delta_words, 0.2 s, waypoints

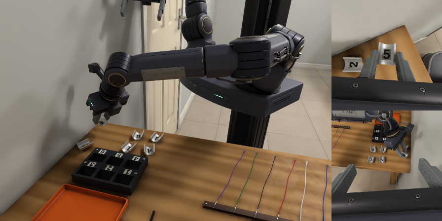R -79 95 861, -14 66 -73, -99 -7 12, 110. L -199 386 688, -38 84 38, 71 0 70, 30. Camera 455, 1 46 89, 100 -1 0

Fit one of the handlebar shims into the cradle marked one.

R right 0 tipaway 0 L right 21 up 12 near 43 ccw 6 close 10
